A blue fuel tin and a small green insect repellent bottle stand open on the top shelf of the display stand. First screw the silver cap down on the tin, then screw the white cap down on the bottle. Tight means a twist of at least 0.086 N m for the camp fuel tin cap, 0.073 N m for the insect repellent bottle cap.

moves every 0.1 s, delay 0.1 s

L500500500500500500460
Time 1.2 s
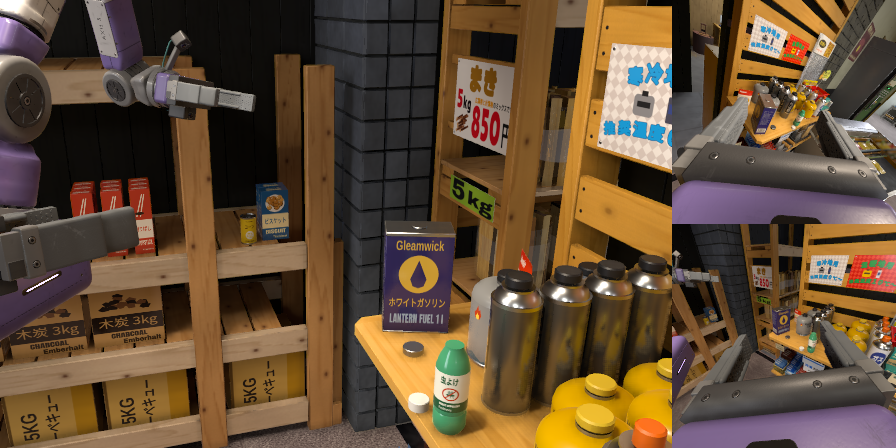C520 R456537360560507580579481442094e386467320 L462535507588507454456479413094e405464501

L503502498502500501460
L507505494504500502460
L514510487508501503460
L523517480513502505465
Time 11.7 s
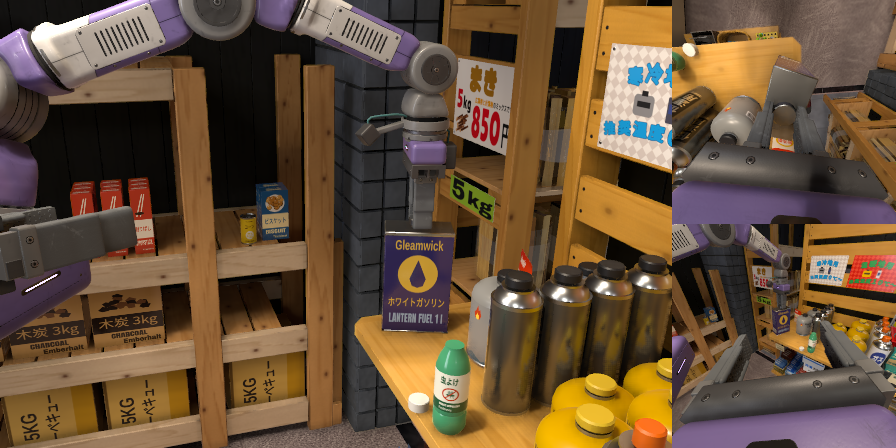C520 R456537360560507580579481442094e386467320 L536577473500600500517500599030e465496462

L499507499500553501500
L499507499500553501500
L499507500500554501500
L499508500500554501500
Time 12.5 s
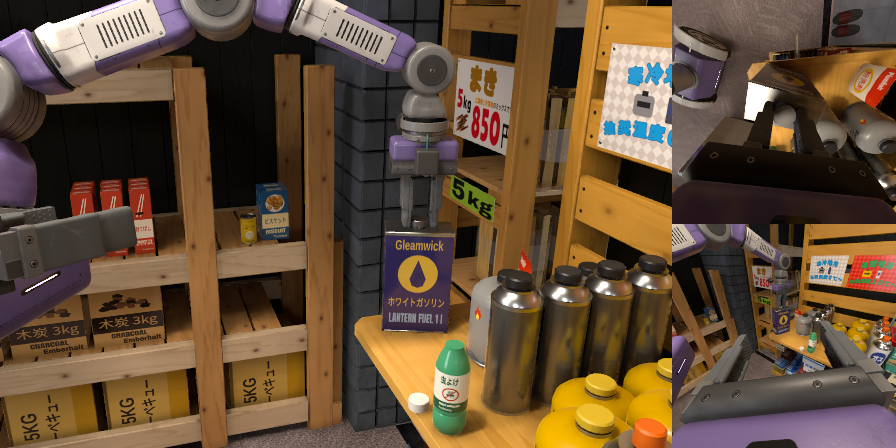C520 R456537360560507580579481442094e386467320 L535577473500600500599500485030e464496469

L500508500500531501500
L500507500500525500500
L500507500500520500500
L500507500500513501500
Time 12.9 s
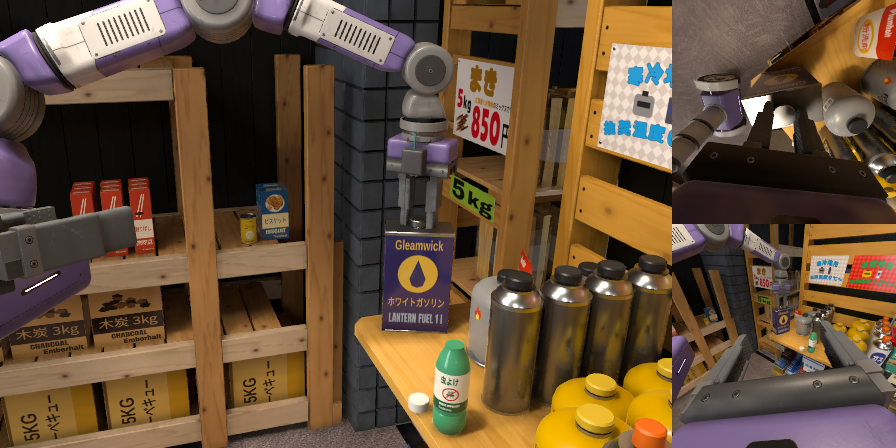C520 R456537360560507580579481442094e386467320 L535577473501600500586499449030e464496470

L500507500500506501500
hold
hold
L499504500500501500513
L499502500
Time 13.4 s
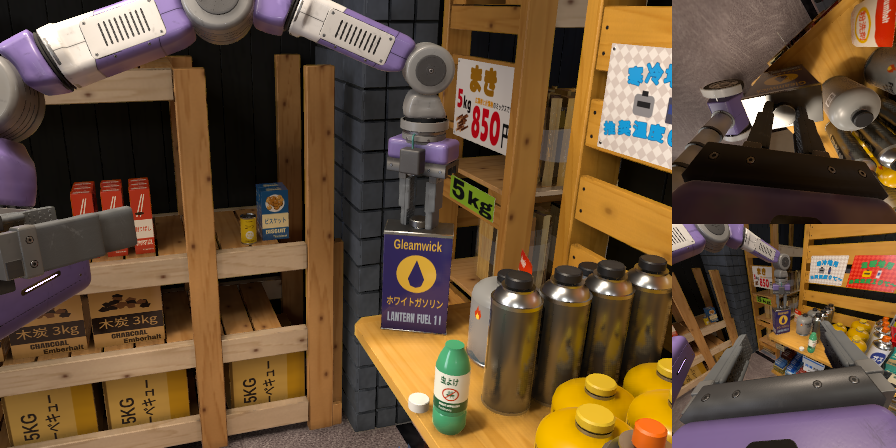C520 R456537360560507580579481442094e386467320 L535577473500600500584500445030e463496471

L500501501
L500500501
hold
hold
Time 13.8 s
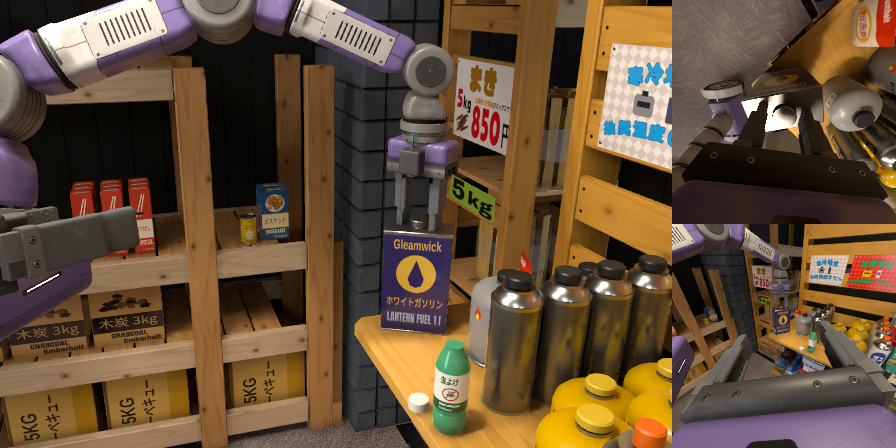C520 R456537360560507580579481442094e386467320 L535577473500600500583500445043e463496471

hold
hold
R504505503500501501460 L500495500
R509510506500502502460 L500490499
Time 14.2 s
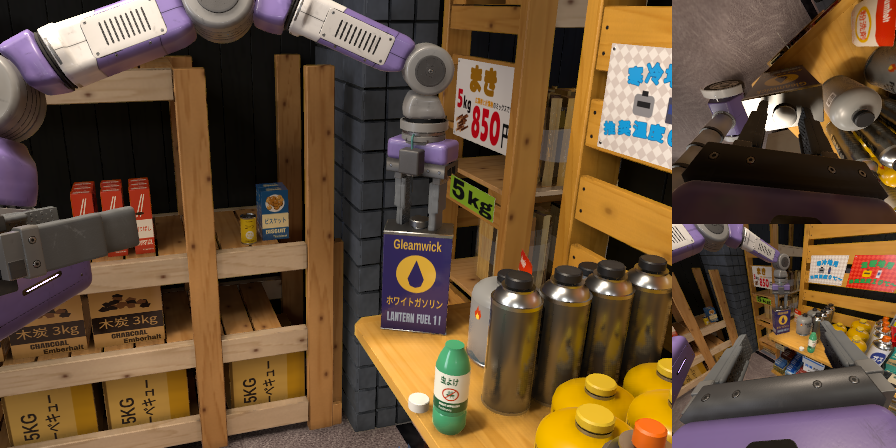C520 R457538361560507580579481442094e387467320 L535576473500600500583500445043e463496471

R517518511500505503460 L500483498500499500500
R524526515499507504500 L500478497500495501492
R529533519499508504500 L499481494500486501500
R532536521499509505474 L497489489500477500500
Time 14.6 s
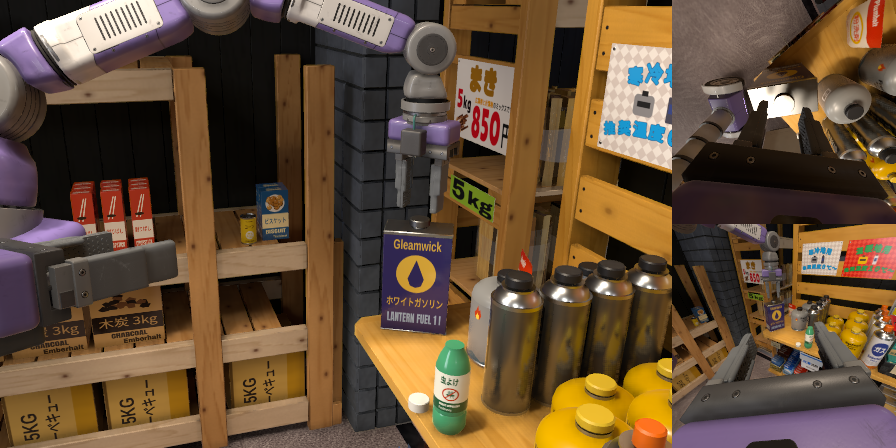C520 R466548367566511574575485435065e397474318 L535568471500600500588500453043e462493469

R533538522499510506500 L495500482500465500500
R533538522499510506500 L494509478500456500500
R533538521500510506500 L494514476501452500500
R533538521500510506500 L494516475501450500500e501495478
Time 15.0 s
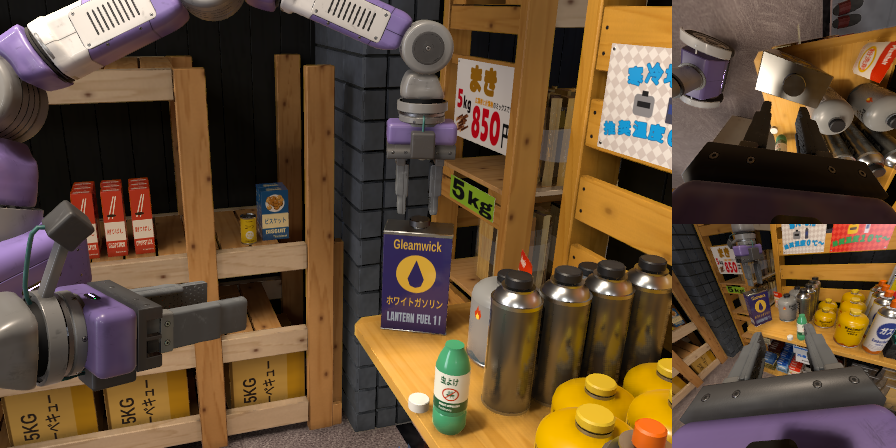C520 R481565377575517564566491425054e413487320 L532571462500600500599500513035e461488464

R533538522499510506500 L493517475500449500500e501496477
R533537521499510506500 L493516475500449500500
R533537521499510506500 L494516475500449500500
R533538522499510506500 L494516475500449500500
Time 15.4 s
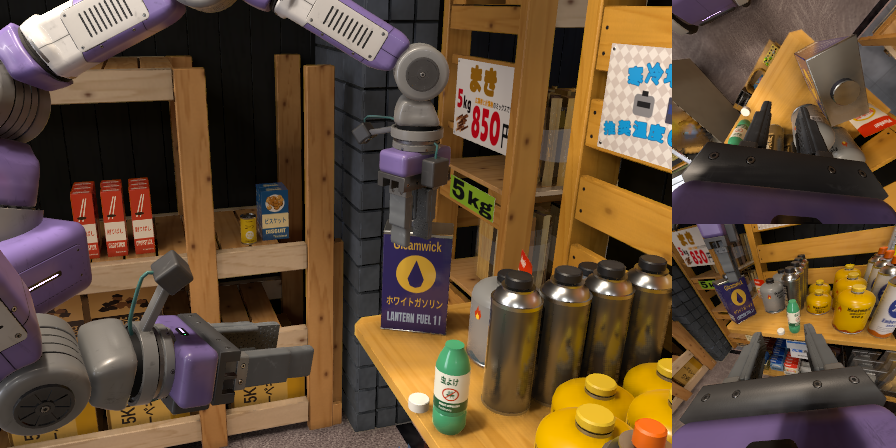C520 R496582386581525552555496417054e428500328 L529578451500600500561500579035e462487454

R533538521499510505500 L493516475500449500500
R531536520499509505500 L493516475500449500500
R527530517499508505500 L493516475500449500500
R522524514500507504500 L494515475500449500500
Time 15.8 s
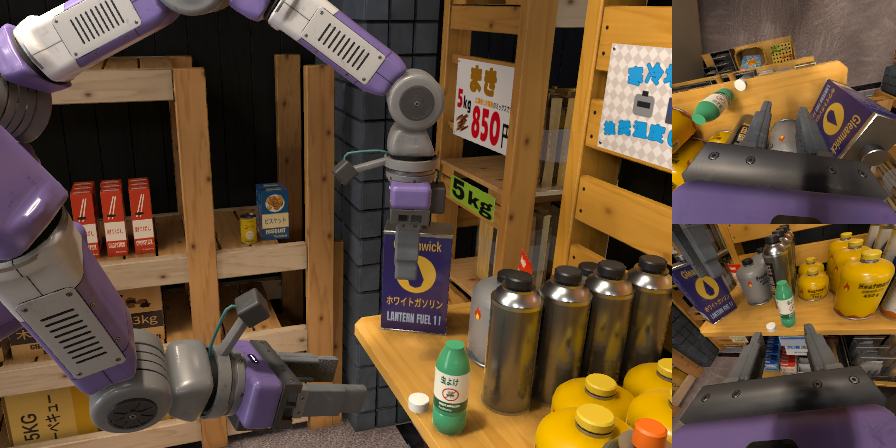C520 R509598395585532541544499410054e438513341 L526585440500600500488500599035e462489443

R514515509500505502500 L493516475500449500500
R507508504 L493516475500449499500
R503502501 L493516475500450500500
R501501500500501501500 L494516475500450500500
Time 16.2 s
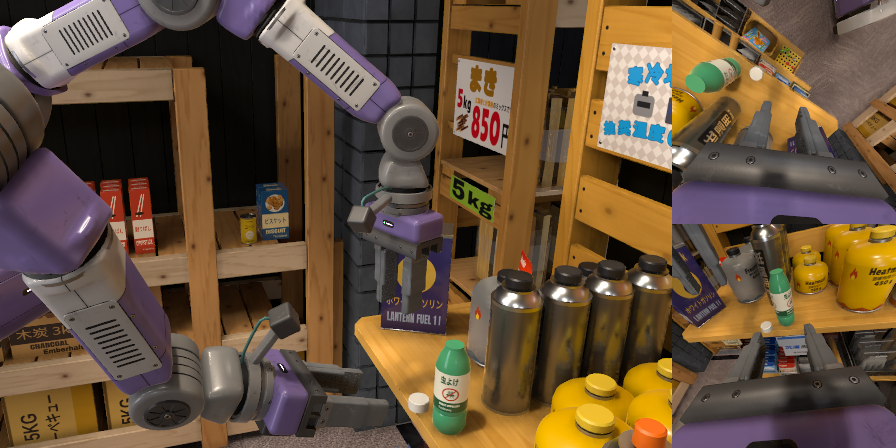C520 R513602397586534538540500408054e440518345 L523592429500600500422500563035e461492431

L498516477500449500500
L502516480500449500500e499520473
L509517484500450500500
L515518488500453499500
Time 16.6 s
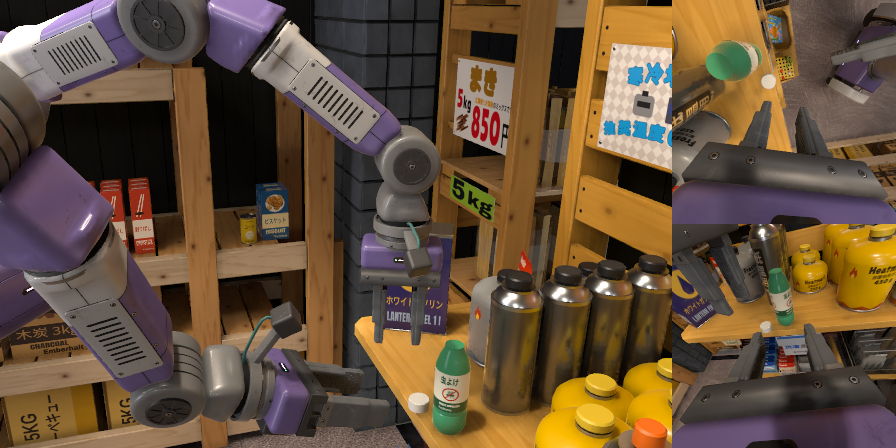C520 R513602397586534537539500408054e440517346 L524599420500600500400500491035e461501420

L517516494500460500500
R500500500 L515512497500469500500
L510508498500480500500
L504504498500490499500
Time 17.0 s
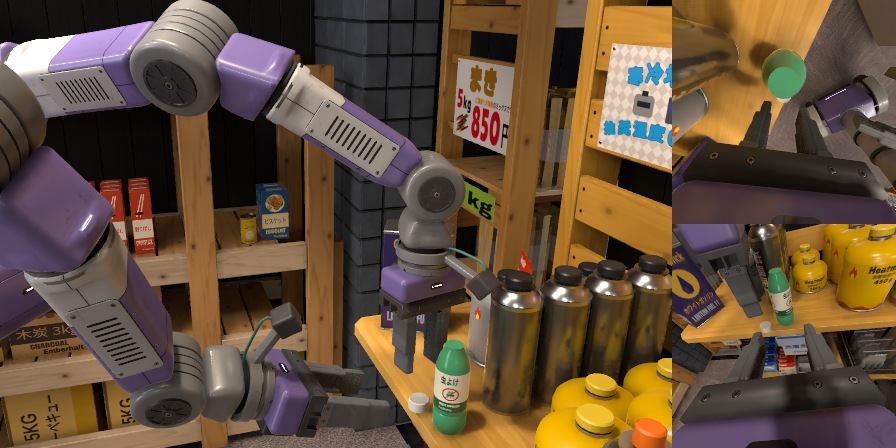C520 R513602397586534537539500408054e440517346 L530605418499600500416499446035e464512419

L501501499
hold
hold
hold
L500506500
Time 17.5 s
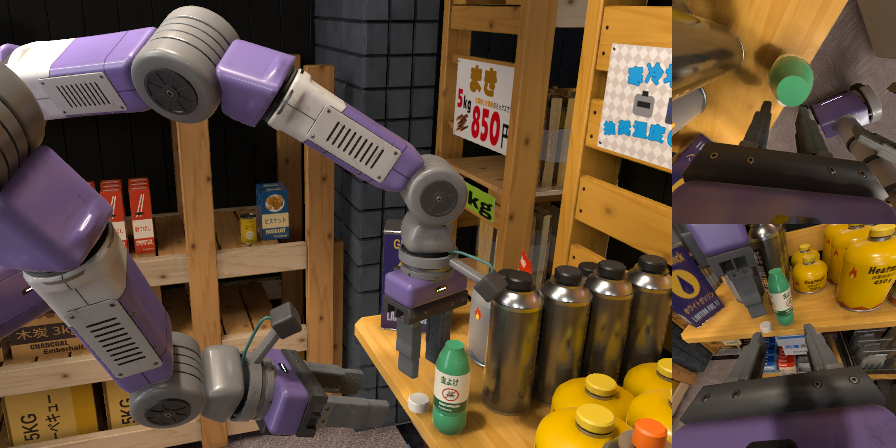C520 R513602397586534537539500408054e440517346 L530605418500600500417500444035e463513419

L500514501
L500522501
L500527500
L499525500
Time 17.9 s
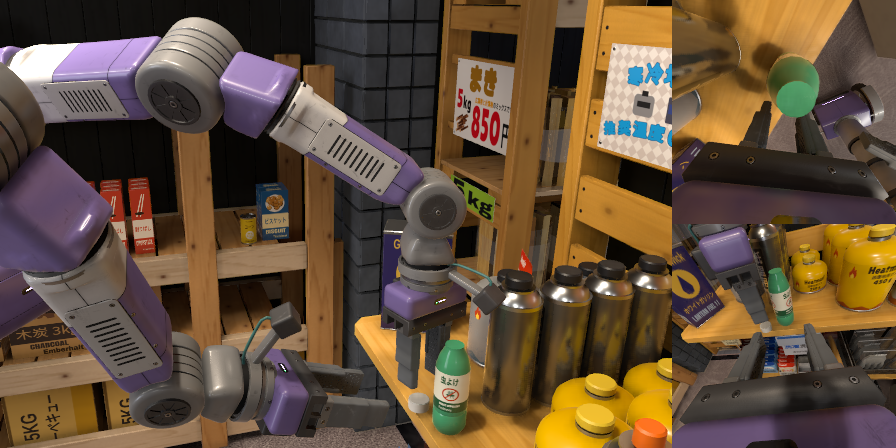C520 R513602397586534537539500408054e440517346 L530612418500600500417500444035e465519420

L499519500500500500497
L500511500
L501506500
L500502500500500500497
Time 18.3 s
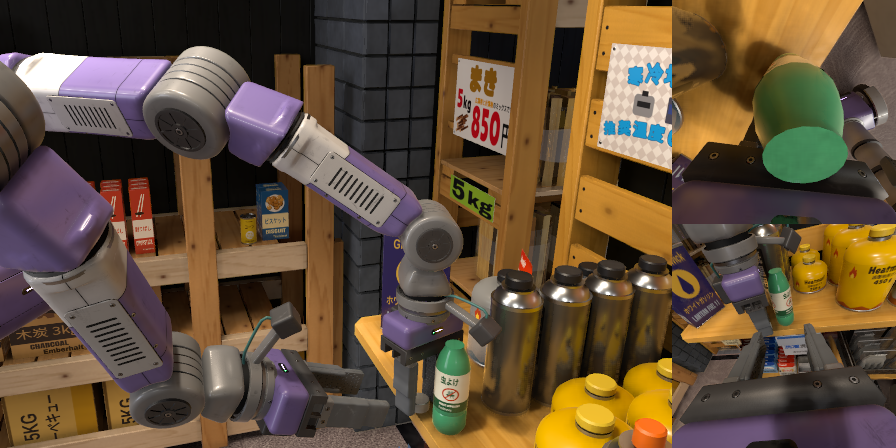C520 R513602397586534537539500408054e440517346 L530619418500600500417500444032e465524421

hold
L500500500500500500497
hold
L500500500500500500497
